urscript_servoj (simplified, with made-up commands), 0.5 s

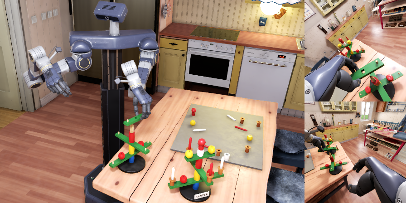R joints 74 78 -44 96 98 -90 32, 460 -303 362, 0 58 -82, 100 0 0, 46, tips 15 16 125, 23 77 126, 6 78 126, -10 40 66, -21 39 59. L joints -27 72 3 61 -32 -104 44, 637 29 286, 6 -8 -99, -84 -54 -1, 22, tips 15 -29 124, 24 -66 125, 6 -66 125, -10 -42 56, -22 -42 51. Torso joints 692. Base. Camera 1934 -281 1063, -85 24 -46, 25 97 4
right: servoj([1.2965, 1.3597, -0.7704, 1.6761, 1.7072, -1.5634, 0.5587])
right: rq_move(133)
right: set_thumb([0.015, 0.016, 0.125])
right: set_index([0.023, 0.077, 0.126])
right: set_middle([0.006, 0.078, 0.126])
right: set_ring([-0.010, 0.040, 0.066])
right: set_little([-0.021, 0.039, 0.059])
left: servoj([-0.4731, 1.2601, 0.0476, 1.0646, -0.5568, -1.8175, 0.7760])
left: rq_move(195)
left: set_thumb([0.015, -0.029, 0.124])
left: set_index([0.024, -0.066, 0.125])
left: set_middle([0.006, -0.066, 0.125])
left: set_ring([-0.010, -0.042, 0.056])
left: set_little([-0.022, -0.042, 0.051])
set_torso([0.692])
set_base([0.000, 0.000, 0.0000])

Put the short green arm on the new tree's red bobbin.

right: servoj([1.2955, 1.3604, -0.7708, 1.6766, 1.7068, -1.5631, 0.5601])
right: rq_move(132)
right: set_middle([0.006, 0.077, 0.126])
right: set_ring([-0.010, 0.041, 0.065])
right: set_little([-0.021, 0.040, 0.059])
left: servoj([-0.5105, 1.2365, 0.0306, 1.0557, -0.5754, -1.8207, 0.8218])
left: rq_move(235)
left: set_thumb([0.018, -0.052, 0.116])
left: set_index([0.022, -0.054, 0.121])
left: set_middle([0.006, -0.055, 0.121])
left: set_ring([-0.011, -0.043, 0.056])
left: set_little([-0.021, -0.041, 0.051])
